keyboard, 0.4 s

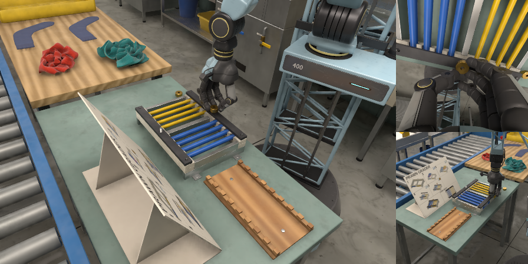R 99 560 842, 0 100 0, -72 0 69, 9, tips 0 -17 174, 30 17 178, 0 15 178, -30 1 173. Base. Camera 1415, 3 63 77, 100 -5 0

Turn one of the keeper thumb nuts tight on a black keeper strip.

> d3 r1 s6 e31 x9 index 0 1 1
